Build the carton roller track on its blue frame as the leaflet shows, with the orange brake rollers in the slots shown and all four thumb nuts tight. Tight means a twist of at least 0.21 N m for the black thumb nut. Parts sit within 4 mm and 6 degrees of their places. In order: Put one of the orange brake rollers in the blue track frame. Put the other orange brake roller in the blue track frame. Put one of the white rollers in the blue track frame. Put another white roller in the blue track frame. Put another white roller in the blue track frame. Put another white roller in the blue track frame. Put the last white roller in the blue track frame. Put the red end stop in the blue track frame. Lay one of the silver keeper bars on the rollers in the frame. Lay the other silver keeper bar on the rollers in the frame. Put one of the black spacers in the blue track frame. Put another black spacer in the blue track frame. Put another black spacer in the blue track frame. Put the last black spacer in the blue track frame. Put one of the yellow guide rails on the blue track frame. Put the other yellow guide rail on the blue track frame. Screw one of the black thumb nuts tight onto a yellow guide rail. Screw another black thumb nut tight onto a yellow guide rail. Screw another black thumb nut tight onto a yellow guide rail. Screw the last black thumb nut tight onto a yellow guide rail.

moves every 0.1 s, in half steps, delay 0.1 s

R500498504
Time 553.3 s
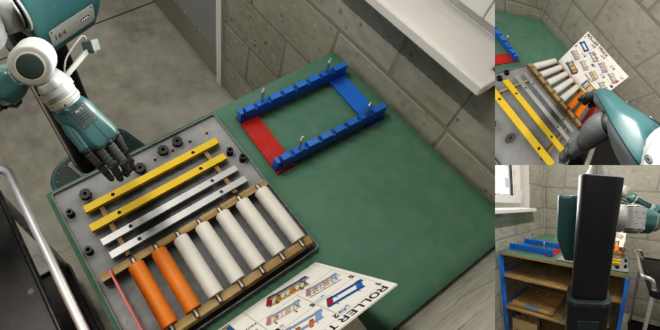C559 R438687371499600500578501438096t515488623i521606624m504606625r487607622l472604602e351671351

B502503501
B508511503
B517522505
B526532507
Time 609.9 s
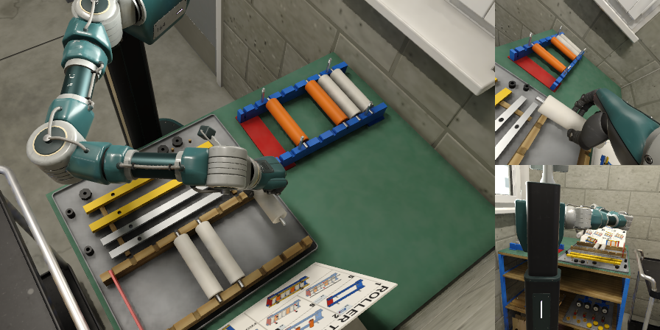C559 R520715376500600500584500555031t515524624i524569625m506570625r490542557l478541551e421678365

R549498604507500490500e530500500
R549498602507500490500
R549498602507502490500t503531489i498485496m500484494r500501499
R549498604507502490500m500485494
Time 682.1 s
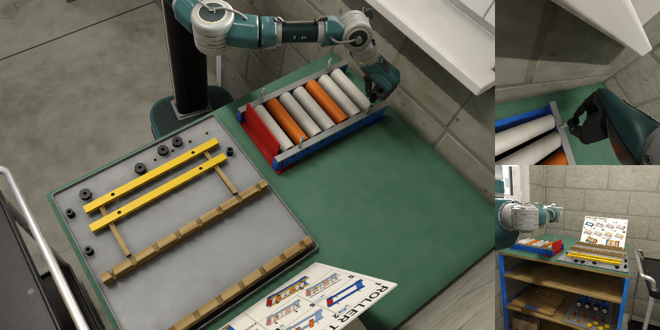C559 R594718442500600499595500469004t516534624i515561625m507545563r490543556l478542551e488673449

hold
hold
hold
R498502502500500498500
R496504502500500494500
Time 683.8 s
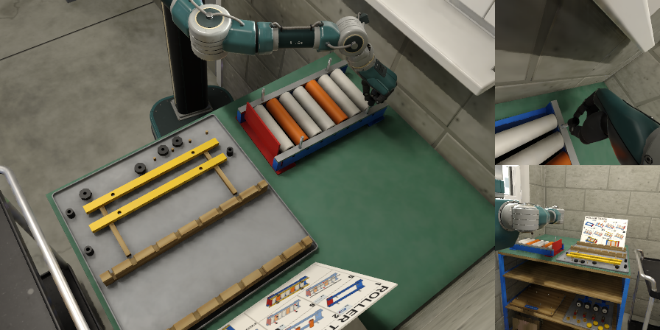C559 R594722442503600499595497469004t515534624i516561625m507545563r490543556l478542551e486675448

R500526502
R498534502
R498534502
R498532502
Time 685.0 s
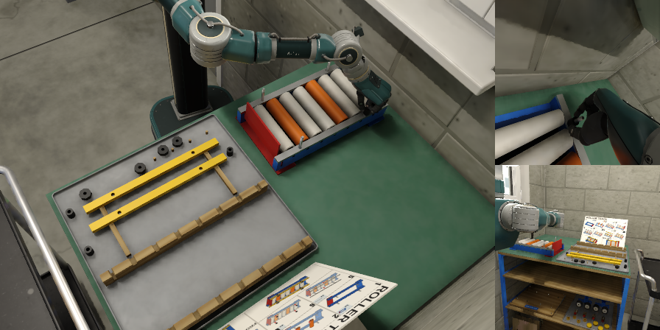C559 R594732442503600499595496469012t515528625i515566625m507545563r490543557l478541551e485681448

Rm500499507r500499504l501498505
R500496502m500500506r500497505l501499504
R498474500m500499504r500498506e500478498
R490448499m500500502r500500503l501498503e495468492
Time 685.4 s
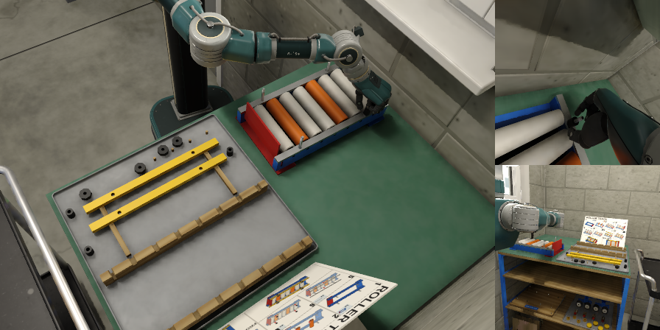C559 R594730442503600499595496469016t515525624i515568625m507544569r490540562l479540555e485679448

R461434491m500500502r500501503l501499503e464466471
R431438481500498502500r500500502
R406460471500496502500m499500502
R394482468502494502500m499500502r500499501l500500501
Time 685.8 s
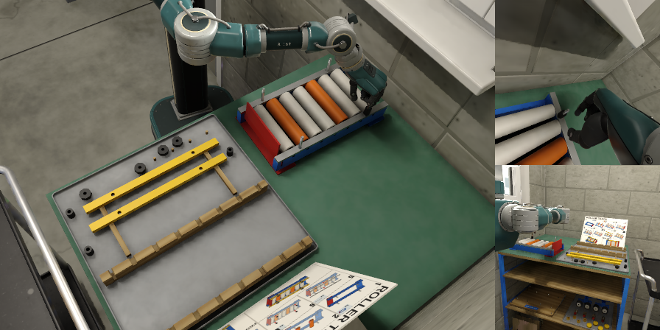C559 R579718437503600499596497471016t515525624i515568625m506544572r490541565l479539558e473673440

R388498468502494502500m500500502l500500501e395506454
R390500468500494502500m500500502e392502462
R390500468500494502500m500500502e392500470
R390502468502494502500
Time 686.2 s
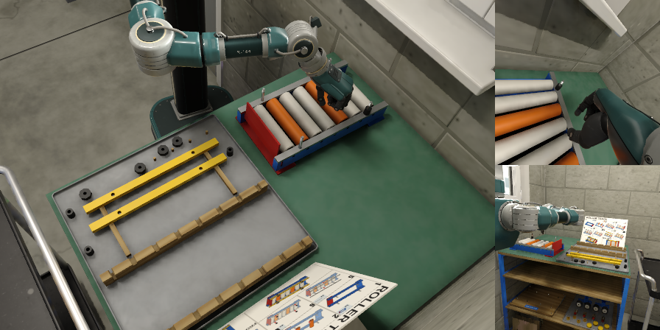C559 R558718431502600499597497474016t515525624i515568625m506544574r490540566l479539559e450674432

R392498468502494502500
R392502470
R392502468500496502500e398502501
R392502468500494502500
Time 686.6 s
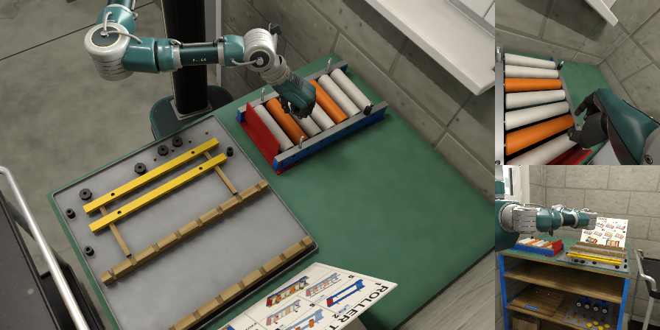C559 R532718423502600499598498478016t515525624i515568625m506544574r490540566l479539559e427675430

R392500468500494502500
R392502468502494502500
R394504468502494502500
R400518471500494502500e418504528
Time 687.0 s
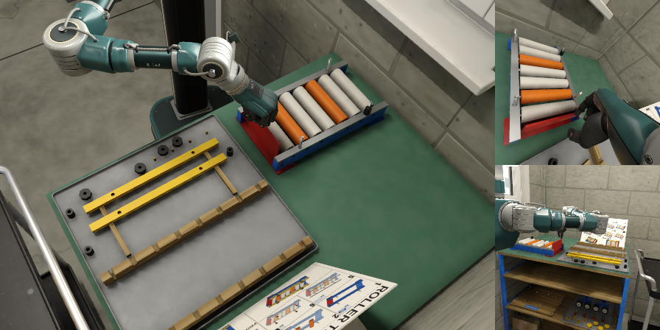C559 R511719417501600500598499482016t515525624i515568625m506544574r490540566l479539559e406677435

R425548479500496502500
R453578487
R478580494
R494560500
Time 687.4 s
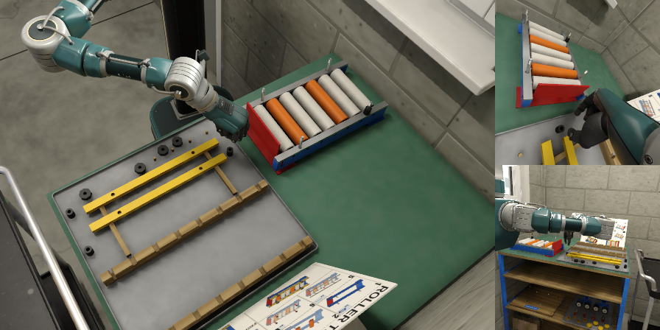C559 R499732413501600500599500483016t515525624i515568625m506544574r490540566l479539559e397682439

R502532502
hold
hold
hold
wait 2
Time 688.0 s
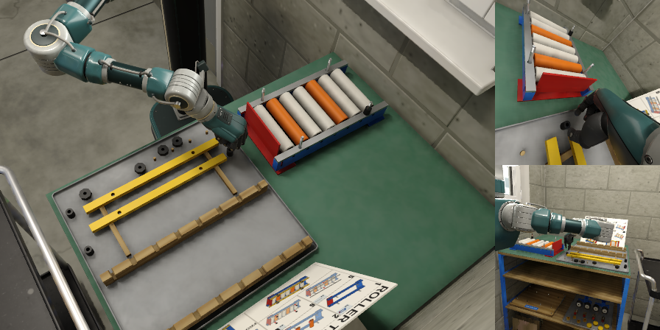C559 R499736413500600500599500483016t515525624i515568625m506544574r490540566l479539559e397683439

R502498502
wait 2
R502520502500502502500
R502540502
R502548502
R502540502t501503500i500498500
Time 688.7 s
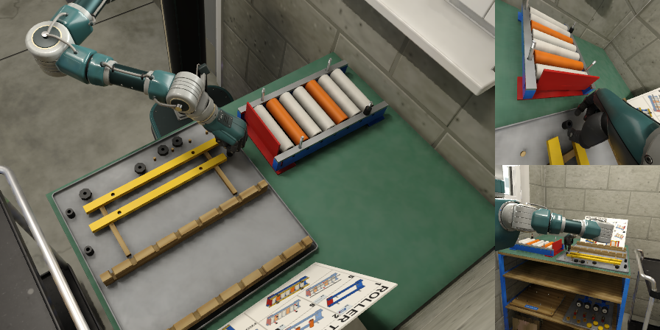C559 R500743413500600500598501483016t515525624i515568625m506544574r490540566l479539559e398686439

R502524504t500506500i500492500
R500508504i500493500
R500500502498502500500t500505500
Rt500505500i500496500
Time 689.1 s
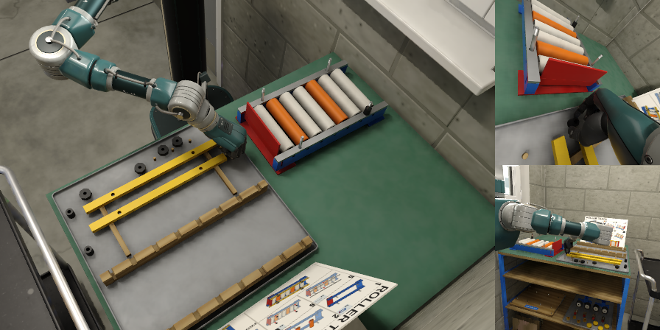C559 R500746413500600500598500482007t515530625i515562626m506544574r490540566l479539559e398687439

R502500502500502500500t500502499i500497499
Rt501506498i501493498m500500498r500500499l500501499
Rt501510496i502489496m500500497r500500497l501500497
Rt501511497
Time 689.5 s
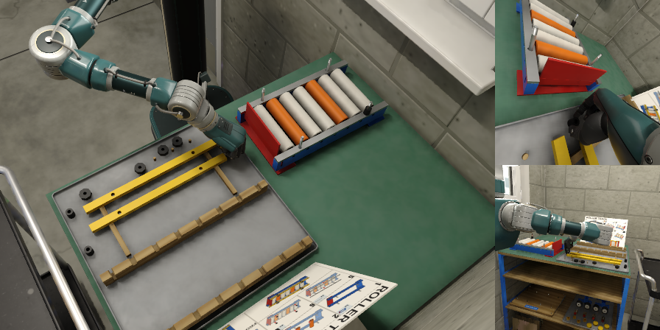C559 R500746413500600500598500481005t515532624i516560625m506544573r490540565l479539558e398688439

R500494504t501511497i502489497m500500497r500500497l501500497
R500474504m500500497r500500497l501500497
R500450502t502511497m500500497e496476498
R502422502m500500497r500500497l500500498e496462496
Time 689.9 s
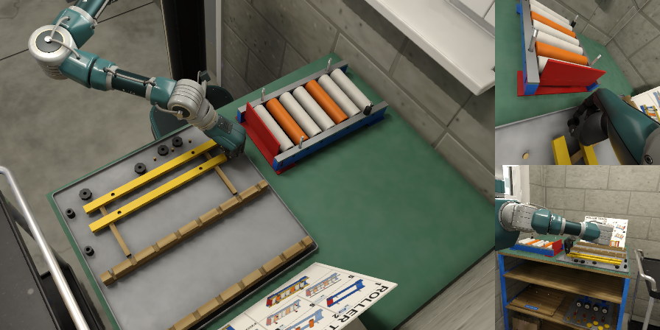C559 R500743413500600500598500481005t514532624i516559625m506544570r490540561l479539555e397685439

R504404506
R511398513m500500497r500501497l500501498
R522406524
R545434545t503511497m500500497
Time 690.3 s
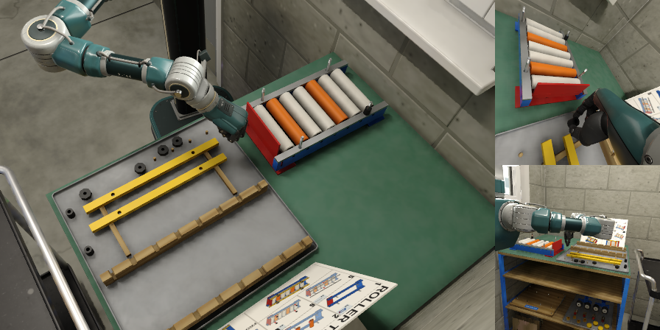C559 R502721415500600500598500481005t514532624i516559625m506544566r490540558l479540552e398677438

R563464565m500500497r500501499l500501499
R575488574e560486478
R577496576
R577498578500502500500m500501499r499501499l500501499
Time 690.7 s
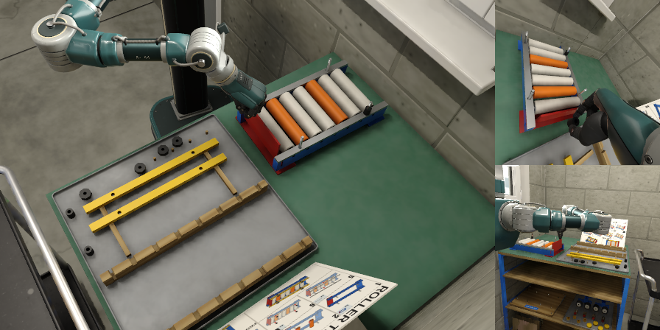C559 R517716429500600500598500481005t515532624i516559625m506544563r490541557l479541551e411674433

R577500578
R577500578
R577500576
R575498576e588492496
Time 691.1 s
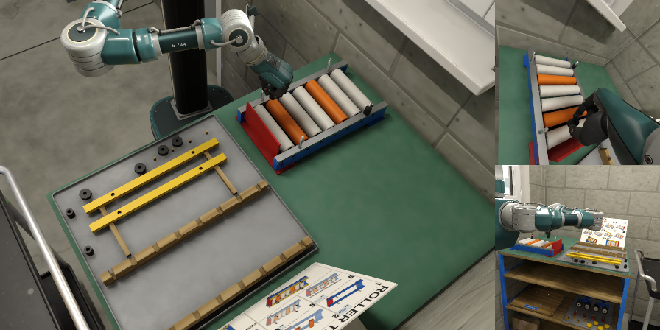C559 R531716443499600500598501480005t515532624i516559625m506545563r490542556l478542551e429674430

R575498576500502498500e590492501
R577498578e592494507
R577500578
R577500576
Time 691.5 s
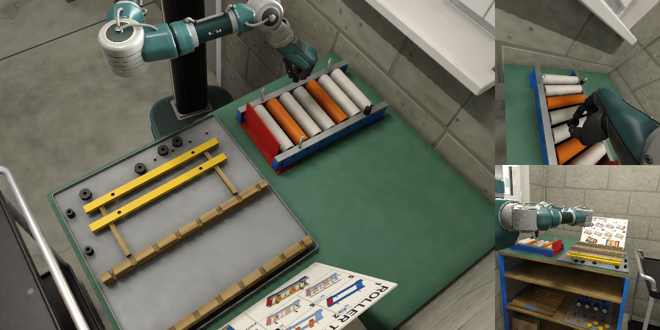C559 R549716460500600500598500479005t515532624i516559625m506545563r490542556l478542551e449672431

R577500576
R575500576
R571502573500502500500e590496537
R554508558e566494531
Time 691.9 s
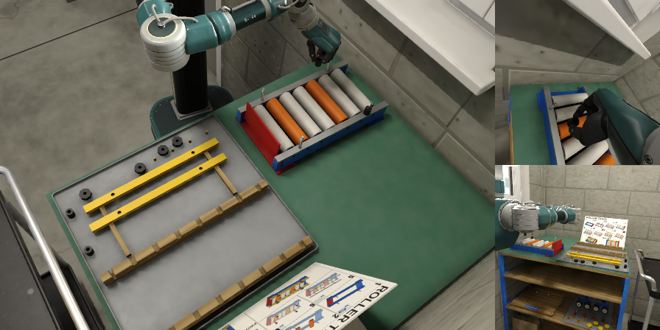C559 R565716475500600500598500479005t515532624i516559625m506545563r490542556l478542551e469672438

R537512539e544500523
R517510519e521508512
hold
hold
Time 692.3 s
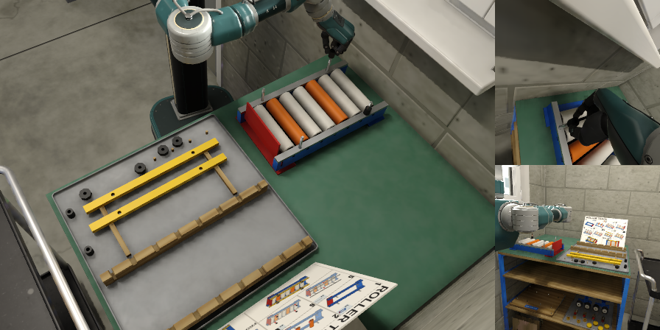C559 R571718480500600500598500479005t515532624i516559625m506545563r490542556l478542551e475672441

hold
hold
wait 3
Rt504511497r500501499
hold
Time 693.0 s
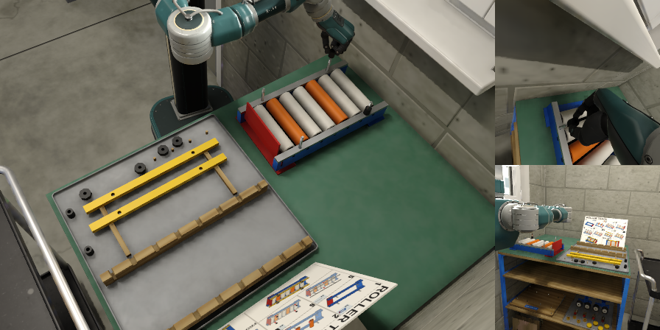C559 R570718480500600500598500479005t515532624i516559625m506545563r490542556l478542551e475672441

hold
R498502502498500498500
R498504500496500494500
R498506502496500494500
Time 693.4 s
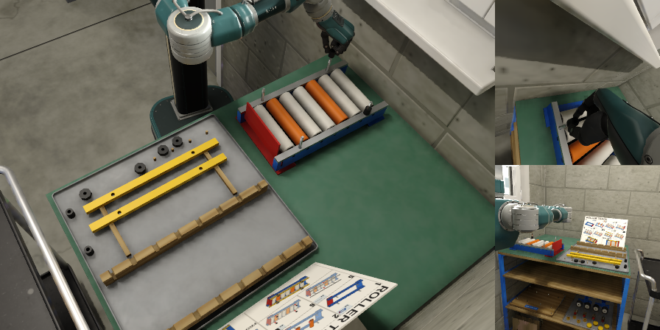C559 R570718480501600499598499479005t517532624i516559625m506545563r490543556l478542550e474672440

R498508502t501511497
R498510502
R500510500
R500510502
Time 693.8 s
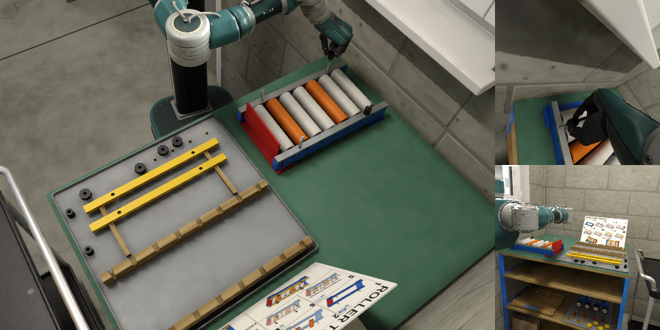C559 R570720480503600498598497479005t517532624i516559625m506545563r490543556l478542550e474674440

R500510502
hold
R500502502
hold
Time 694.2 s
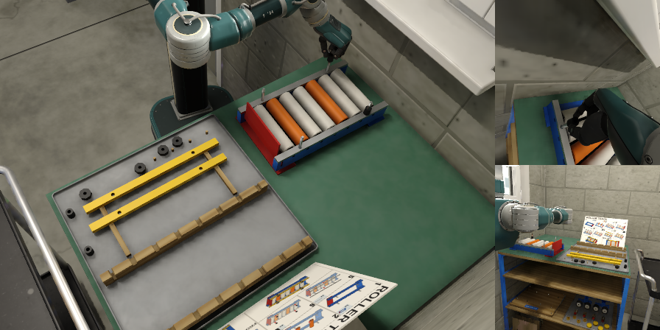C559 R570722480503600498598496479005t516532624i516559625m506545563r490543556l478542550e474674440

hold
R500514502
R500528502
R500534502
R500532502
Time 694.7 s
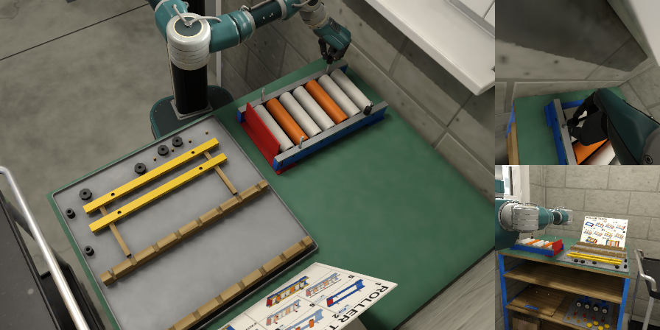C559 R570726480503600498598497479005t516532624i516559625m506545563r490543556l478542550e474677440

R500532502t500511497
R500528502t500508498i501492497
R500516502t500503499i500497499
R500506502500502500500t501499500i500501500
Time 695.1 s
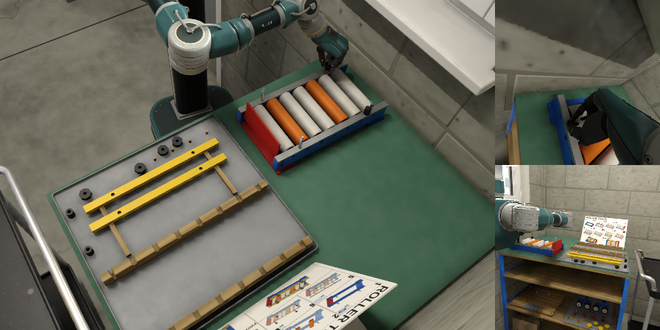C559 R570732480503600498598497479006t515532624i516559625m506545563r490543556l478542550e474681441

Rt501499500i500501500
R498500502498500500500t501498500i500502500
Rt501498500i500502500
Rt500495500i499507500m500500502r500499501l500499501
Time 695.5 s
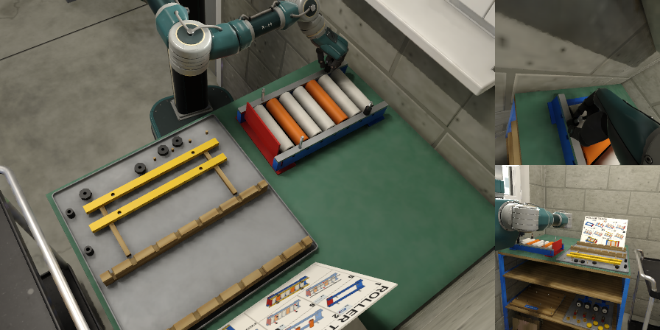C559 R570732480503600498598496478009t516530624i516562625m506545563r490543556l478542550e474681441

Ri499506500r500497503l500499503
Rt499498500m500499507r500498506l500498506
R500494502m500497506
R498472502t499500500m500499507r500500503l501499503e500478498
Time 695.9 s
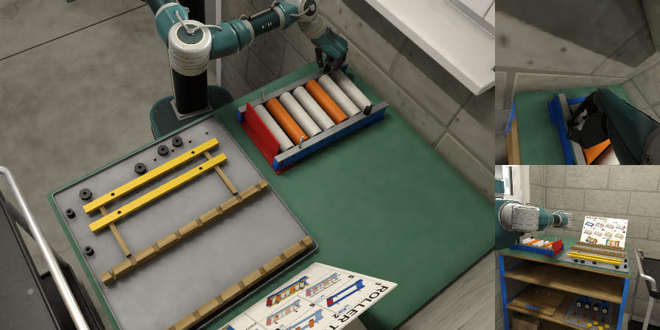C559 R570732480503600498598496478015t516526624i515568626m507544567r490540560l478540555e474681441

R494450498m500500505r500500502l501500502
R471436482r500500502
R446436464500502500500m500500502r500500502l500500502
R424458448502504500500r500500502l500500502
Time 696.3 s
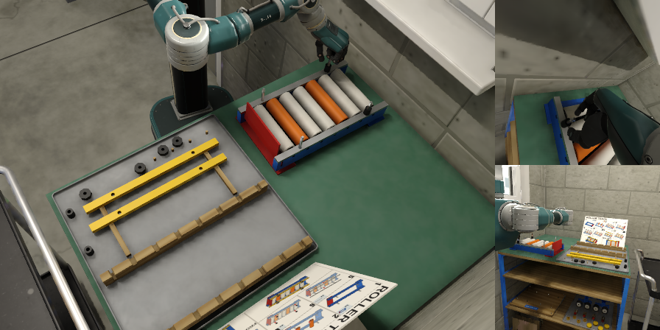C559 R566722477503600497598496478015t515526624i515568626m507543573r490540563l479539557e468674437

R414484442502506500500r500500502e402492463
R408498437500506502500r500500502e396498468
R408500439500506502500e391500476
R410500439500506502500e389502482
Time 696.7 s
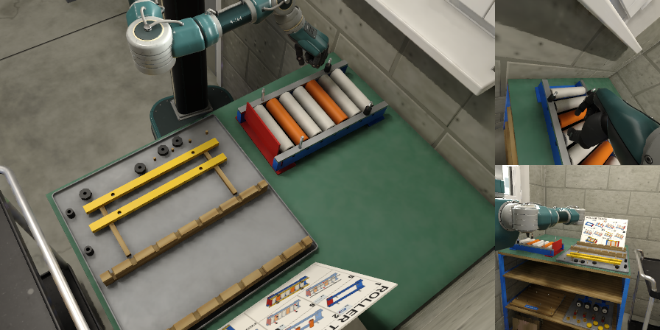C559 R548718465503600498596496474015t515526624i515568626m507543574r490540566l478539559e446673431

R410500439500506502500e388500490
R410500439e386498498
R412500439500504502500e385500506
R412500437500506502500e389500514
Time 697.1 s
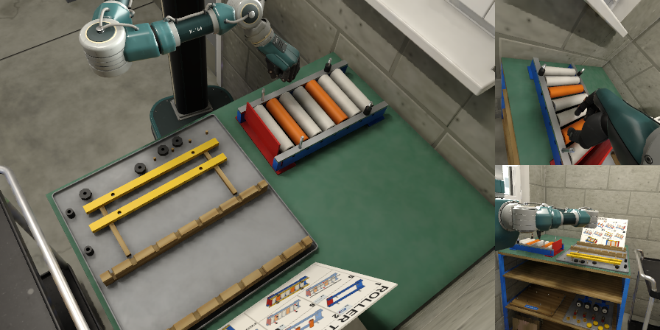C559 R528718451503600498596497471015t515526624i515568626m507543574r490540566l478539559e422673431

R410500437502506500500e390502524
R410500437502506500500e392500530
R410500439500506502500
R412500439500506502500
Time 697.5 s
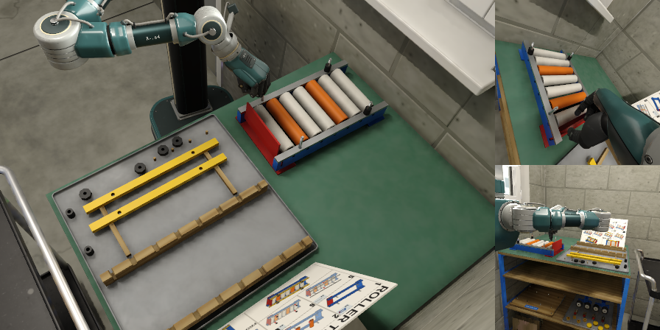C559 R506718436503600499594497466015t515526624i515568626m507543574r490540566l478539559e399673437

R412500439500506502500
R410500437500506502500
R410500437
R410500437500504500500
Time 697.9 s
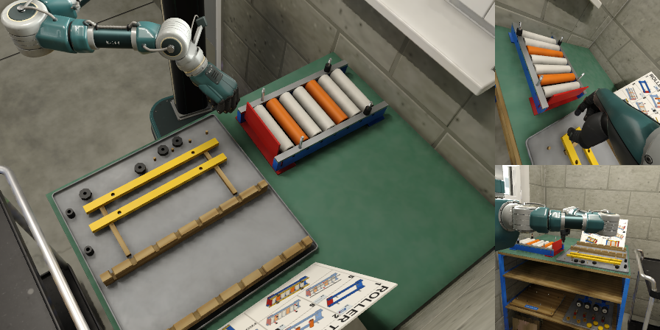C559 R486718422502600499593498462015t515526624i515568626m507543574r490540566l478539559e382674448

R410498439500506500500e442496548
R410498439500506502500e451496545
R412498437500506502500e457496539
R412500437500506500500
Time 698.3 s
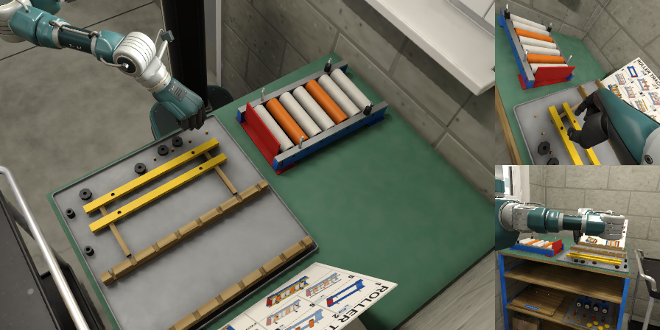C559 R467719409501600499591498458015t515526624i515568626m507543574r490540566l478539559e371673457

R410498437500506500500
R410500439500506502500
R410498439500506502500
R412498437500506502500
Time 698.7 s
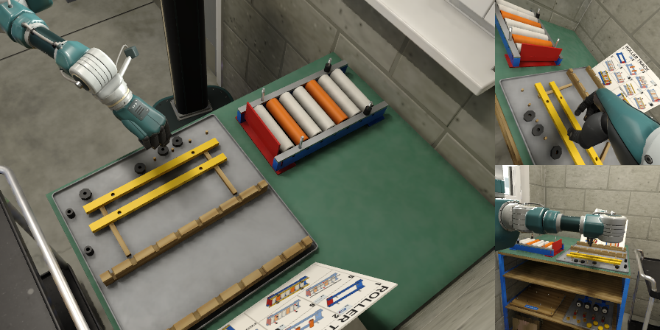C559 R447719395501600499589499454015t515526624i515568626m507543574r490540566l478539559e366673463

R412498437500506502500
R412498437500506500500
R410498439500506500500
R410500439500506502500
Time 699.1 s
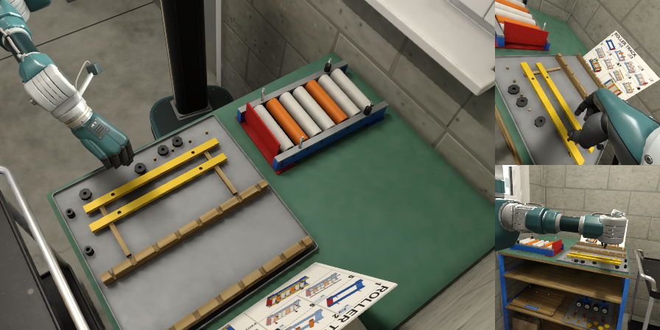C559 R430719383501600500587499451015t515526624i515568626m507543574r490540566l478539559e366674464

R410500439500506502500e513498481
R412506439500506502500e518496475
R418516442500506500500
R439548455
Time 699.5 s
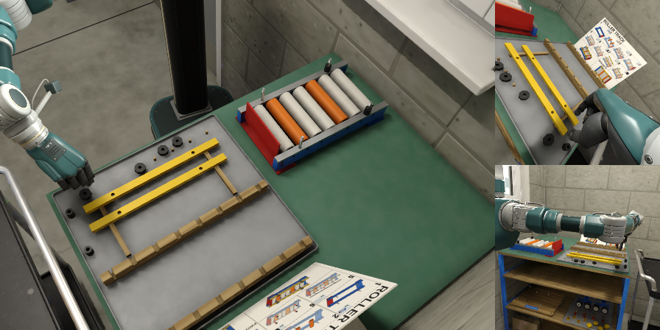C559 R408720369501600501585500447015t515526624i515568626m507543574r490540566l478539559e370674459

R462578473
R483578491
R496558500498502502500
R502528504
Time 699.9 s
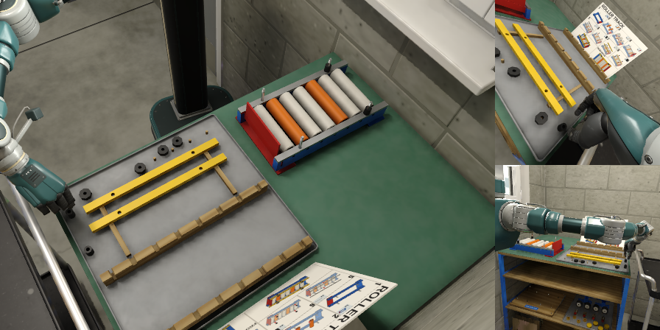C559 R403736365500600501584500446015t515526624i515568626m507543574r490540566l478539559e372678456

hold
hold
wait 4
R504496504
hold
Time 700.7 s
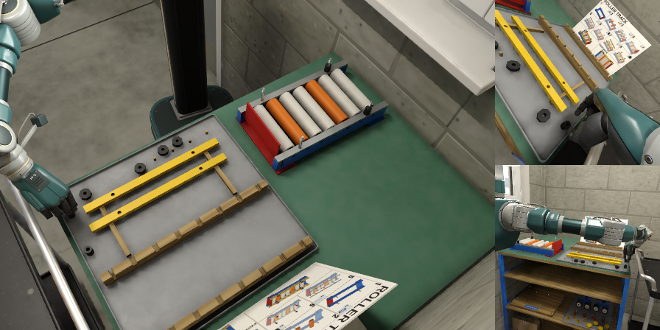C559 R403737365500600500584500446015t515526624i515568626m507543574r490540566l478539559e372678456

hold
R500498502
R500502502
R500518502
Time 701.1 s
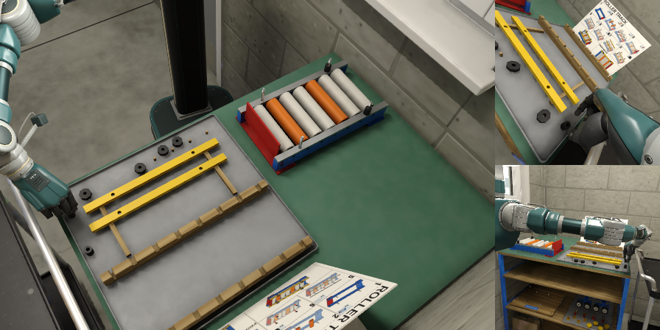C559 R403737365500600500584500446015t515526624i515568626m507543574r490540566l478539559e372679456

R500536502500500502500
R500542502
R502536502t500503500i500497500
R502522502500500500500t500505500i500495500
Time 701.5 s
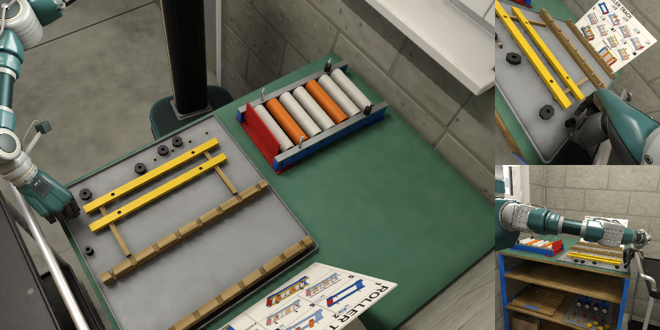C559 R403746365499600501584501446013t515527624i515567626m507543574r490540566l478539559e374681455

Ri500495500
R502500502500502500500t500504500i500494500
Rt500504500i501494500
R500498504t500504500
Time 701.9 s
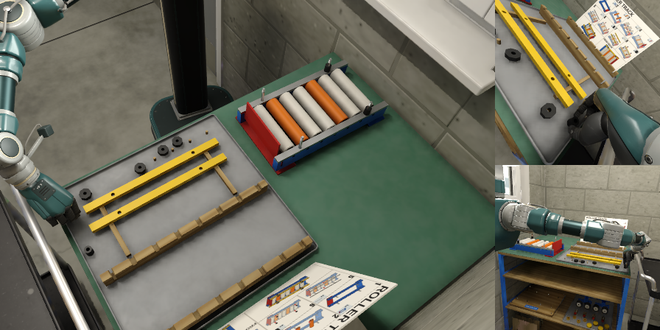C559 R403746365500600501584501445006t515531624i515561626m507543574r490540566l478539559e374682455

Rt500501499i500498499
Rt500505499i500494498r500500499
Rt500509497i501490496m500500497r500500497l501500497
R502494502t501511496i502489496
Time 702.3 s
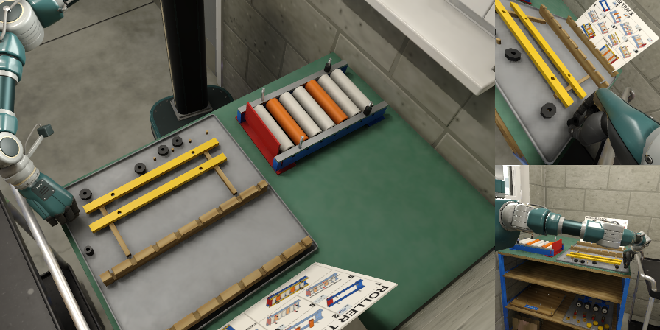C559 R403746365499600501584501445004t515532624i516559625m507543572r490540564l479539558e374682455

R502472504t501511497m500500497r500500497
R502446504t501512497i502489497m500500497r500500497l501500498
R502416504t501511497m500500497l500500498e494470504
R504398504m500500497r500500497l500500498
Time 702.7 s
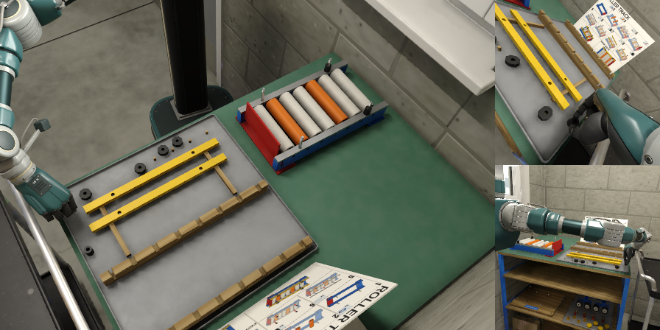C559 R403733365499600501584501445004t515533624i516559626m507543569r490540561l479539555e372678456

R517394509m500500497r500500497l500500498
R537406517
R566438527m500500497r500501498l500501498
R590468533
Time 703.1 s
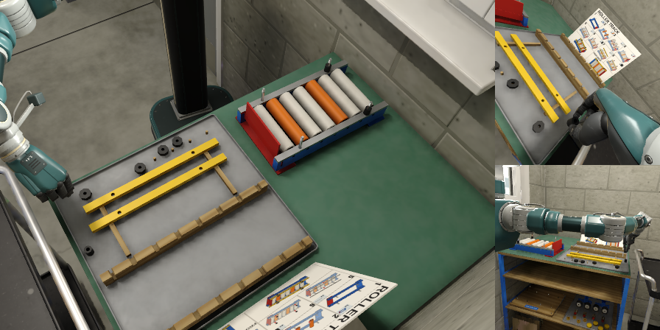C559 R413717368499600501584501445004t515533624i516559626m507544565r490540558l479540553e371673458

R604490538500502500500
R606496538m500501498r500501499l500501499
R605500540e507496490
R605498540e515494485
